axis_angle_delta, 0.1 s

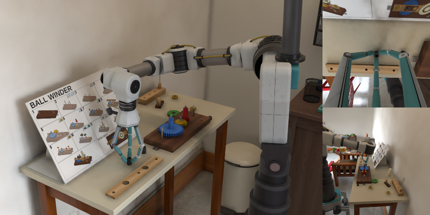R 513 44 25, 0 0 -100, -73 -68 0, 16, tips 0 -13 200, 13 7 200, -13 8 199. Base. Camera 63 1324 869, 23 -88 -43, -97 -25 1

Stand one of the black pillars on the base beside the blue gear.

position: 0.0 0.0 0.0; gripper: 0.0; thumb: 0.0 0.4 0.0; index: -0.4 -0.1 0.0; middle: 0.3 -0.2 0.0
base: 0.0 0.0 0.0
